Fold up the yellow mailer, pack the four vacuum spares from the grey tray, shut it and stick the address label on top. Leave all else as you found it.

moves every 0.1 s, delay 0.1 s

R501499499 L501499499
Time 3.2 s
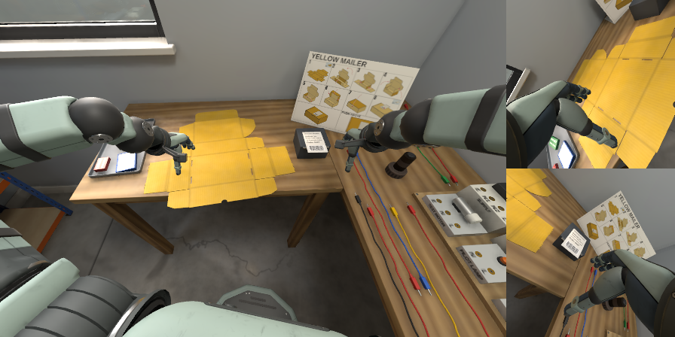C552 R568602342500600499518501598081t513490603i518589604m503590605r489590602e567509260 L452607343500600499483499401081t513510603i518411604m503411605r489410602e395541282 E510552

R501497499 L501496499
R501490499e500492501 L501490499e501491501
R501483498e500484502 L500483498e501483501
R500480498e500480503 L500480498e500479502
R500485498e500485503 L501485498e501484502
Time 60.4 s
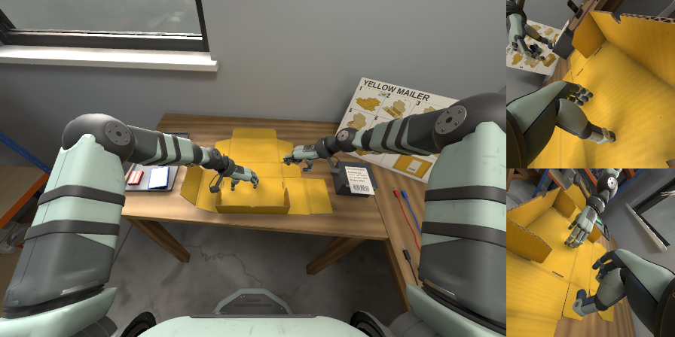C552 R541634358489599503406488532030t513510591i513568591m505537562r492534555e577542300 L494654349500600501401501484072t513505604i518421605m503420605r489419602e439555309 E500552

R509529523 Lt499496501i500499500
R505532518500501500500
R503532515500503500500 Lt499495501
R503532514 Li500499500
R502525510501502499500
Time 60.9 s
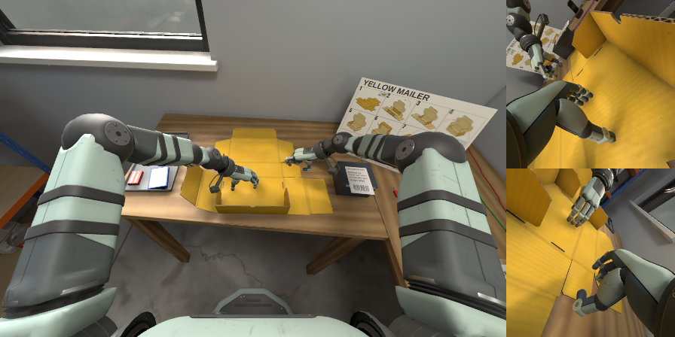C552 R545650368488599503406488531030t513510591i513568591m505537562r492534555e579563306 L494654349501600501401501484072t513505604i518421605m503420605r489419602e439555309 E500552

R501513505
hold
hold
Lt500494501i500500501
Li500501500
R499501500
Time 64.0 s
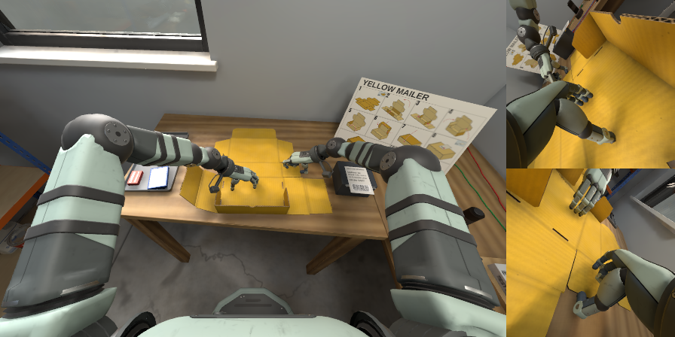C552 R543657371488599503406488532032t512508591i513568591m505537562r492534555e577573308 L493654349501600501401501484072t513505604i517422606m503420605r489419602e438555309 E500552

R494501500t502504499
Lt500495501i500499500
Lt500494501
Rt502505498
hold
R493500500t502505498
R492493500t502505498
R490486500
R486477500
R481473500t503505497
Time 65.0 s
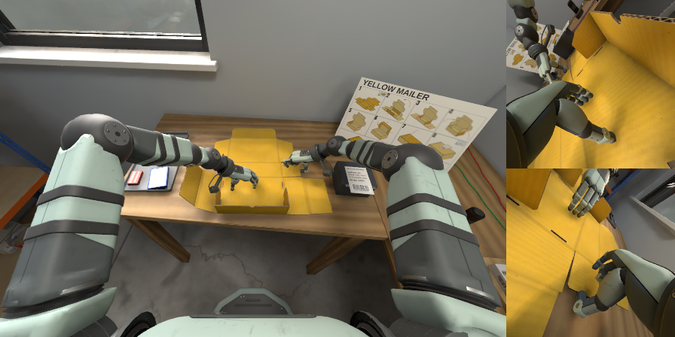C552 R543653371489599503406488532031t512509591i513568591m505537562r492534555e576568308 L493654349501600501401501484072t513506604i517422606m503420605r489419602e438555309 E500552

R474472500 Lt499494501
R467476499
R463484499t503504498
R464493500 Lt500495501
R477500500t502499499
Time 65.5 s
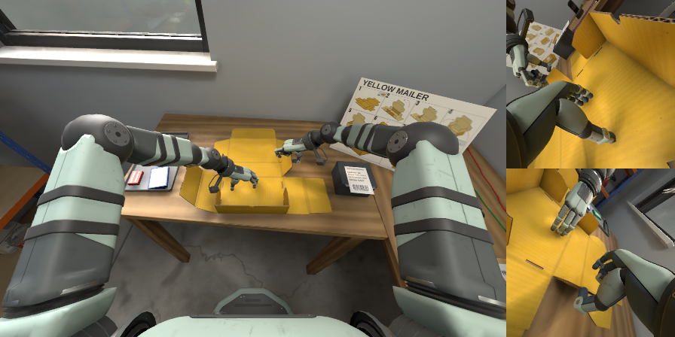C552 R531639372488599504406488532025t514515589i513568591m505537562r492534555e570557308 L493654349501600501401501484072t513505604i517421606m503420605r489419602e439555309 E500552

Rt501497500 L497514498t500495501
Rt501496500 Lt499494501
Rt500495500 L497513497m500501501
Rt499495500
hold
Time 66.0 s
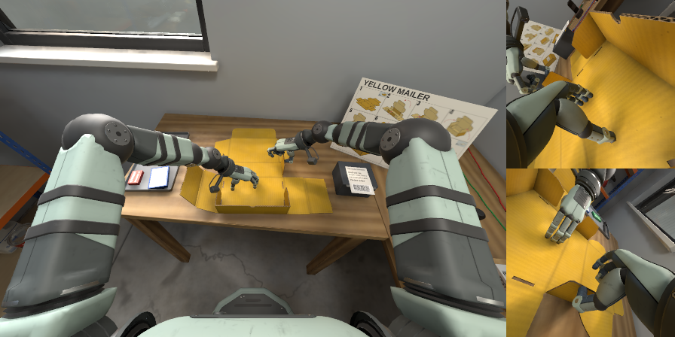C552 R527640371488599503406488532027t515512590i513568591m505537562r492534555e569557308 L493654349501600501401501484072t513505604i517421606m503420605r489419602e439555309 E500552

Rt499497500
R497500500t499497500
R487502500t499498499
R478505500t499499499
R476513500500500499500
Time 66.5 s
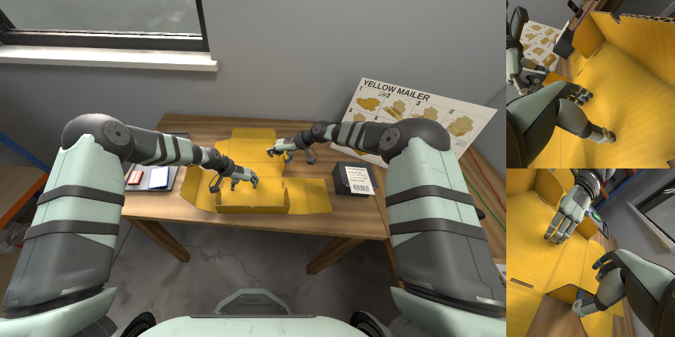C552 R524640371488599503406488532031t513509591i513568591m505537562r492534555e566557309 L493654349501600501401501484072t513505604i517421606m503420605r489419602e439555309 E500552

R478519501500500498500t499500499
R481524501
R483525501
R486524500
R490519500
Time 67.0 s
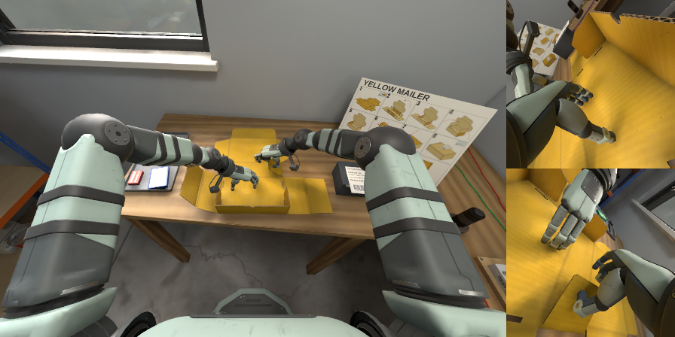C552 R514649371490599503406489532030t512509591i513568591m505537562r492534555e561564311 L494654349501600501401501484072t513505604i517421606m503420605r489419602e439555309 E500552

R495511500t501500499
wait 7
Rt501499500
hold
hold
hold
hold
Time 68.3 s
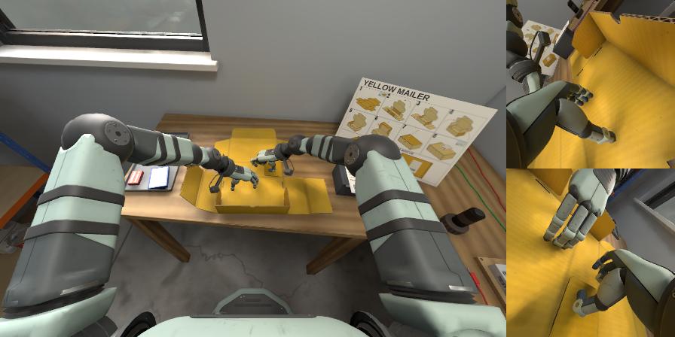C552 R512654371490599503406489532030t513510591i513568591m505537562r492534555e559569311 L494654349501600501401501484072t513505604i517421606m503420605r489419602e439555309 E500552

hold
hold
R501501500
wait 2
R506492502502499498500t500500499i500499500
R512483503504497496500t500504500i500496500
R516479505505495495500t500505500i500495500
R519482505505494495500t500505500i500495500
R521485506505493496500t501504500i501495500
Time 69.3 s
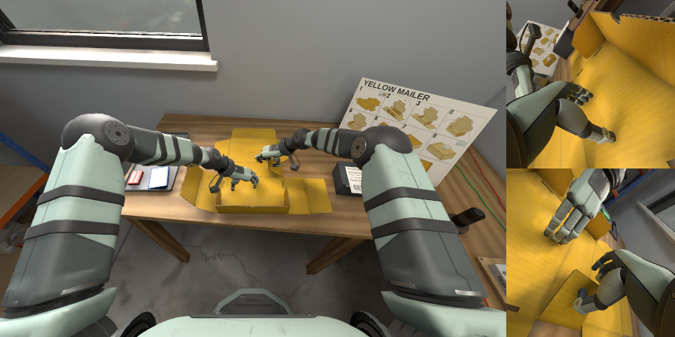C552 R518647373496599510404494525024t513514591i513564591m505537562r492534555e560561310 L494654349501600501401501484072t513505604i517421606m503420605r489419602e439555309 E500552

R521489506505493496500i501495500
R519493506505494496500t500502500i500495500
R517495505504494496500t500503500i500495500
R515497504503495497500t500506500i500495500
R513499503502496498500t501509500i501495500
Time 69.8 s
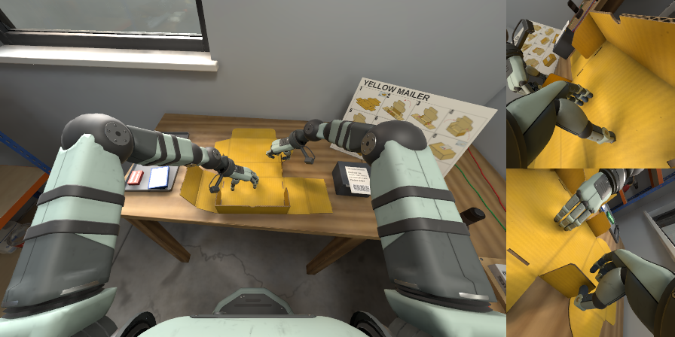C552 R528643376501598517401499514016t514518591i514557592m505537562r492534555e563559309 L494654349501600501401501484072t513505604i517421606m503420605r489419602e439555309 E500552

R509500502t501510500i501495500
R506501500t501508500i501495500
R504501499t500498499i500498499
R504501499t500502497i501493497m500500498r500500499
Rt500497500i500499500m500500501r500500501
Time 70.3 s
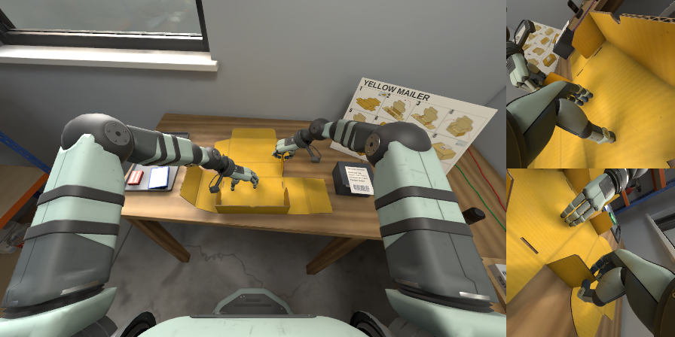C552 R531643376501598518401499512005t514526590i515551591m505537562r492534555e564560309 L493654349501600501401501484072t513505604i517421606m503420605r489419602e439555309 E500552

Rt500502500i500499501m500500501
Rt500502501i500500502m500500501r500500501
Rt500504501i500496501
Rt500504500i500495500
Rt500504500i500495500
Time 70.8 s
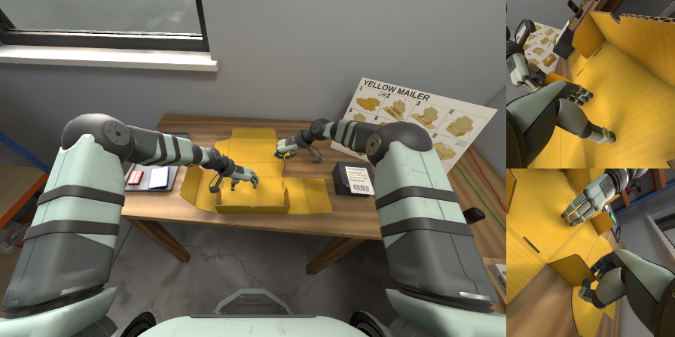C552 R532643376501598518401499512000t514529591i515547592m505537562r492534556e565560309 L494654349501600501401501484072t513505604i517421606m503420605r489419602e439555309 E500552

Rt500504500i501495499
Rt500504500
Rt501502498i501496498r500500499
Rt502509494i502491494m500500498r500500498
Rt502515489i503485488m500500497r500500497
Rt503516489i504484487
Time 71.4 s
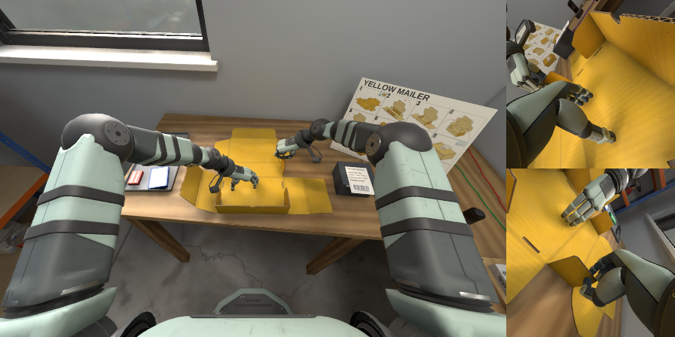C552 R532643376501598518401499512000t515532590i516544592m505537561r492534554e565560309 L494654349501600501401501484072t513505604i517421606m503420605r489419602e439555309 E500552

Rt503517489i504483487m500500497r500500498
Rm500500497r500500498
Rr500500498
Rm500500497r500500498
hold
R500499498501500499500m500500498r500500498
R500495491504499499500m500500498r500501498
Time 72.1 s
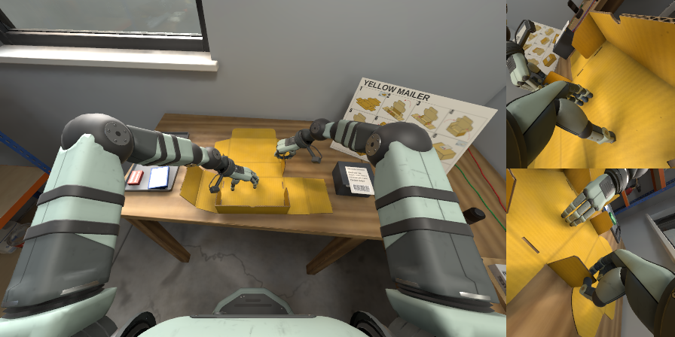C552 R532643376501598518401499512000t515532590i516544592m505537556r492534551e565560309 L494654349501600501401501484072t513505604i517421606m503420605r489419602e439555309 E500552

R500490482508498499500
R499489474510497499500
R499491469511497499500m500501499r500501498
R499495467512497499500
R499499467512497499500e497477489 Li500501500
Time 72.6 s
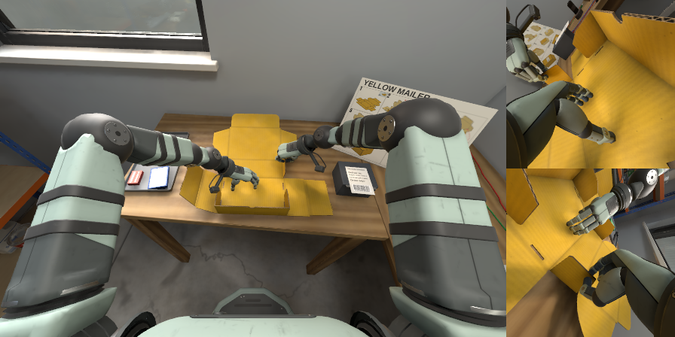C552 R532638366502594535400499508000t515532590i516544592m505537553r492535548e561542303 L494654348501600501401501485072t513505604i518421606m505420605r489419602e439555309 E500552

R498506467511497499500e500486493 Lt500493501
R499512469510498499500
R499516472509498499500
R500518477509499499500 Lt500494501
R500520481509500499500
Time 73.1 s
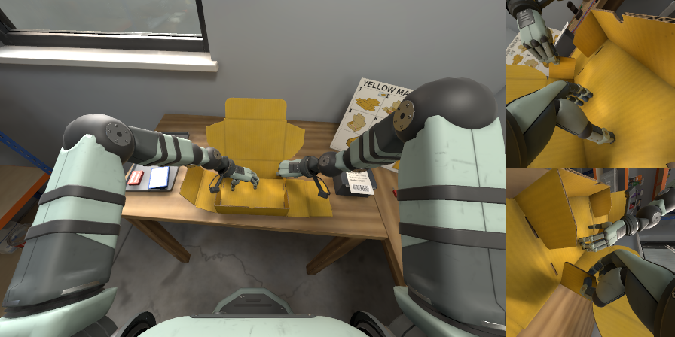C552 R531640353501585552400499504000t514532590i516544592m505538553r492536547e561538302 L494654349501600501401501485072t513505604i518421605m505420605r489419602e439556309 E500552

R501519486507500499500 Lt500495501i499500500m499500501
R501514492504500499500 L497514499
hold
R500504501500500500500
hold
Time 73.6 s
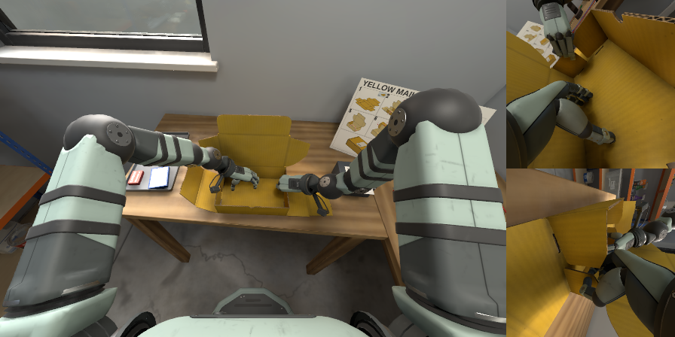C552 R531646347502579561400500504000t515532590i516544592m505538553r492536547e563542304 L494654349501600501401501485072t513505604i518421605m504420605r489419602e440556310 E500552

hold
R500502503499500500500
R500501504498501500500 L497510499t500492501i500504500m499501500r500508500
R500499504498502500500 L497492499t500482501i500509500m499504500
R500499504498502500500 L497469499t501470500i500516500m499508500r500506500
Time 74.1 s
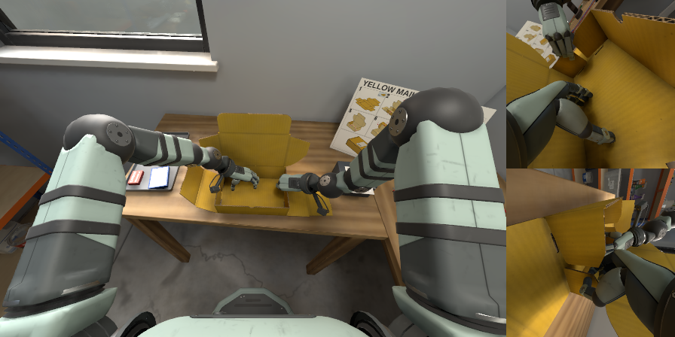C552 R531645347502580560400499505000t515532590i516544592m505538553r492536547e563541303 L493653348500600500401500485065t513500605i518424605m504420605r489424602e439554309 E500552

L500450500t502465496i500519499m500511500r500503500
L500444497t502470493i500519497m500513499r500505500
L497455496500501499500t499510500i500497500m500501501r500503500
L497477498m500500501r500504500
Lt498518503i500492501m500502501r500506500
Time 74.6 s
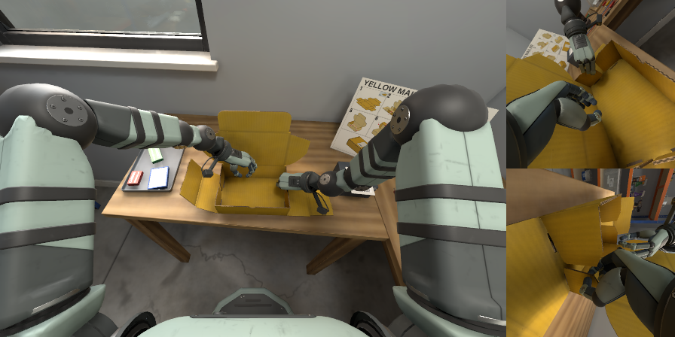C552 R531645347503581559400499506000t515532590i516544592m505538553r492536547e562540302 L492631348501600500401501485034t513479604i518436605m503430605r489430602e436539301 E500552

R499501500 Lt500507500r500505500
Lt500504500i500499500m500502500r500501500
Lt500503500
R500499499 L500499499
Li500499500
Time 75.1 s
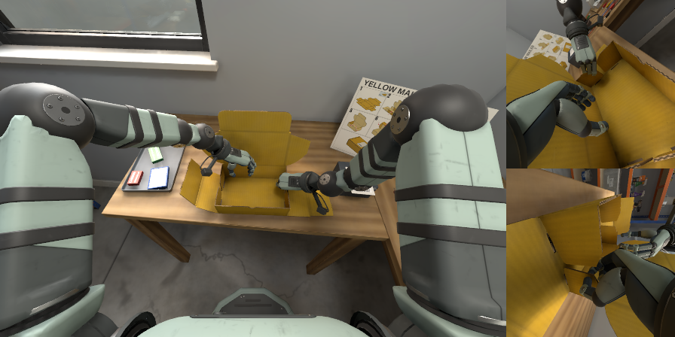C552 R531645346503581559400499506000t515532590i516544592m505538553r492536547e562540302 L492632348501600500401501485042t512488604i518433605m503433606r489433602e436539301 E500552

R500500499t502516490i504483485r500501500
hold
hold
R500501498 L497485498501500499500
R499502498500500499500 L491471497501501498500
L474471497501503495500
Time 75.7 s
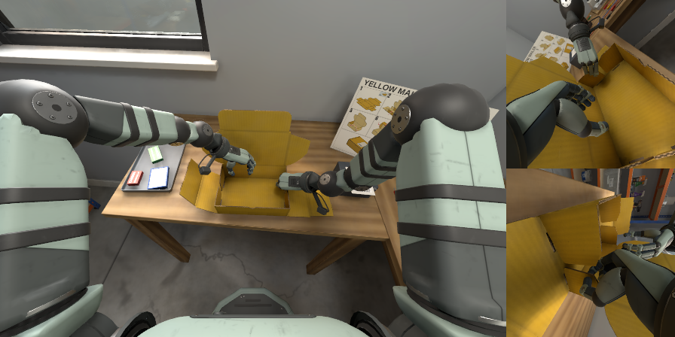C552 R531645346503581559400499506000t515532590i516544592m505538553r492536547e562540301 L491627347502600501401502485043t512489604i518433605m503433606r489432602e435538299 E500552

L457480496501505492500
L447487496501505490500
L444491496501505490500
L445492496500506490500
L446492496500506490500
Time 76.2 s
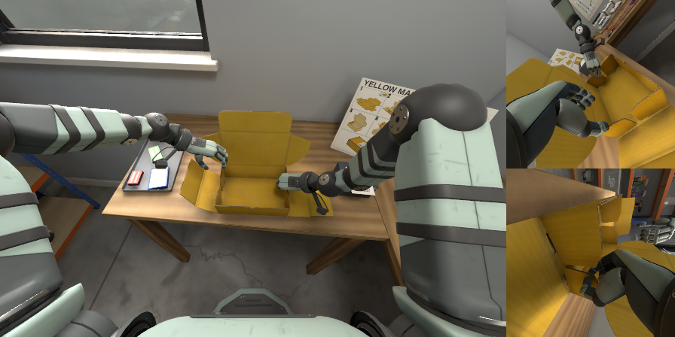C552 R531645346504581559400500506000t515532590i516544592m505538553r492536547e562540302 L469618346518598501402518494043t512489604i518433605m503433606r489432602e417536292 E500552

L446496497500505491500
L446502498500504492500
L449511499500503492500
L453520500500501493500
L468530500500500494500
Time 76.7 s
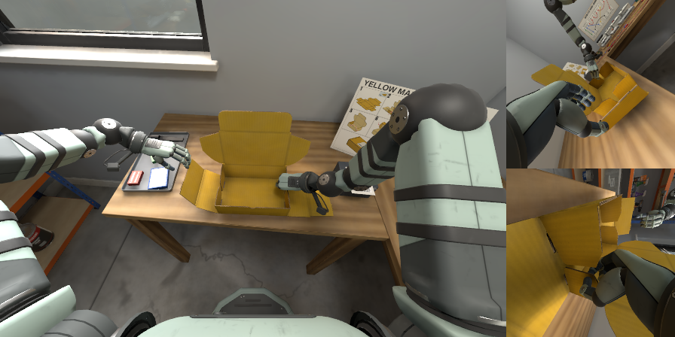C552 R531645346504581559400500506000t515532590i516544592m505538553r492536547e562540302 L439621346535594500406535501043t512489604i518433605m503433606r489432602e397554286 E500552

L486536500500500494500
L506536499500500493500
L520529498500500493500t500502500i500499500m500498500r500498500
L531510498500500493500i500498500
L538492498500500494500i500499500
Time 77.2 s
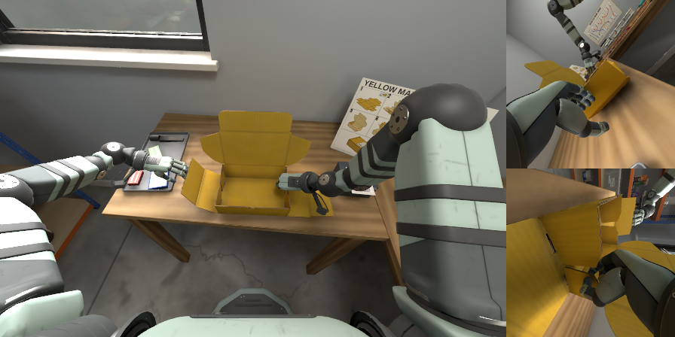C552 R531645346504581558400500506000t515532590i516544592m505538553r492536547e562540302 L440636346546589499411546501045t512489604i518432605m503432606r489432602e396569288 E500552

L542484498t500503500i500497500m500497500r500497500
L543486497t500501500i500499500m500498500r500499500
L544491497t500504500i500495500m500494499r500496500e512486507
L543497497500500502500m500494499
L543506498500500506500m500496500
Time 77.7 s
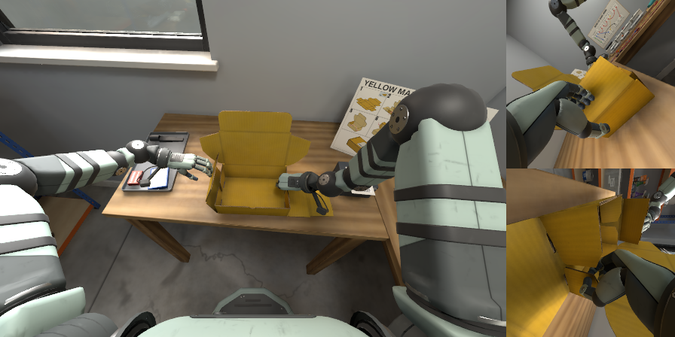C552 R531645346504581559400500506000t515532590i516544592m505538553r492536547e562540302 L464631345548588499412548501053t512493604i518428605m503427605r489427602e402562293 E500552

L540512498501500509500i500497500m500499500
L526510498m500501500
Lm500501500
hold
Li500501500m500500501
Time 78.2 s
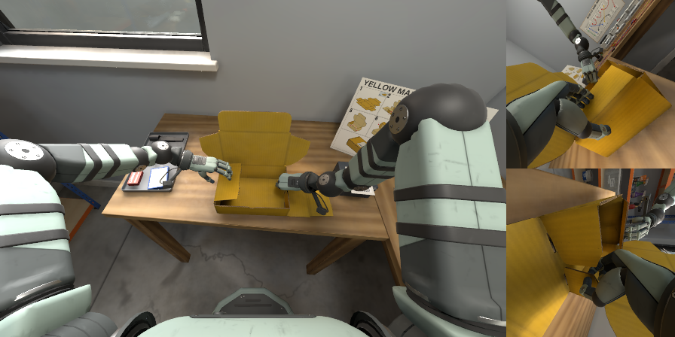C552 R531645346504581559400500506000t515532590i516544592m505538553r492536547e562540302 L474634344541591500409541502056t512494604i518426605m503426605r489427602e408559297 E500552

Li500501500
L501500499
L505503500500500504500i500501500m500502500
R501500500 L512510503501499510500
L515514504503499514500t500497500i500503500m500503500r500503500
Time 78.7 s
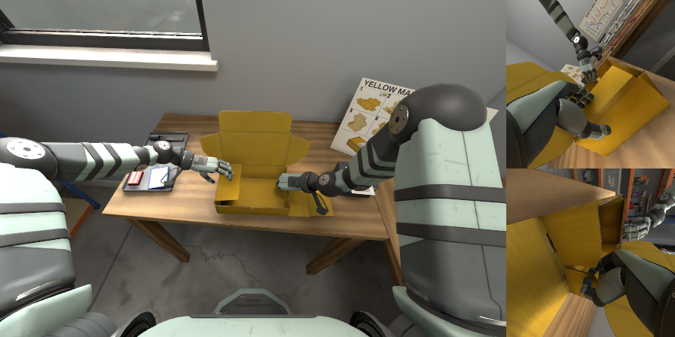C552 R531645346504581558400500506000t515532590i516544592m505538553r492536547e562540302 L476636345536593500407536501055t512494604i518427605m504427605r489427602e412557299 E500552

R501499501 L510515502506498514500i500502500m500501500r500504500
R501499501 L503513501508498510500t501490500i500505500m500502500r500506500
L498511500508498507500t501492500i500503500
L497509500508498505500t501492500i500504500m500503500r500504500
Rt502516491i504482484 L498509501509498505500t500494500i500506500m500503500r500504500
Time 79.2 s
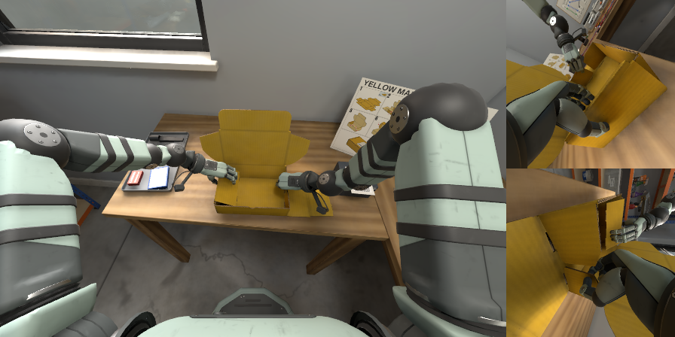C552 R531645347504581559400500506000t515532590i516544592m505538553r492536547e562540302 L477643346519597514402519502046t513488605i518430605m504430605r489433602e418551301 E500552

L499509502509499505500i500506500m500504500
L499509502510499506500t499496500i500506500r500504500
L499509502510499506500t500495499i499505500m500504500r500503500
L499509502510499506500t500494499i499505500r500504500
L498509502510499507500i500506499m500504500
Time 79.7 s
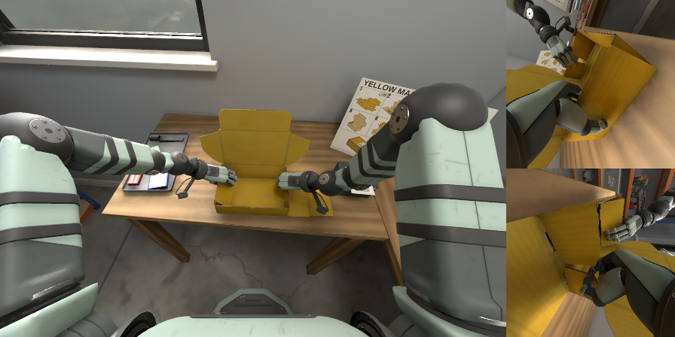C552 R531645347504581559400500506000t515532590i516544592m505538553r492536547e562540302 L476647348510595529400510502037t513484604i518434605m504434605r489437602e420550301 E500552

L498509502511499508500t500495499i500507499r500503500
L498508502509499506500t500494499i500508499m500503500
L497506502504499501500t500493499
L496503501501499497500t500492499i500509499m500503499r500502500
L496502501500500496500t500491498i500509499m500504499
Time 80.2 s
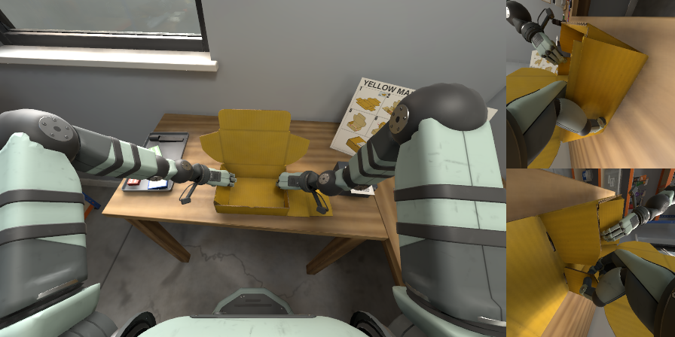C552 R531645347503581559400500506000t515532590i516544592m505538553r492536547e561540302 L475650350504590542400503502030t512480604i518437605m504438605r489441603e422549302 E500552

L497502501500500495500t501490498i500510499m500505499r500502500
L497501501500500495500t502489498i500511498r500504499
L497501501500500495500t502489498i499512498m500505499
L497501500500500495500t502487497i499512497m500505499r500504499
L498500500499500496500t503486497i499513497m500506499
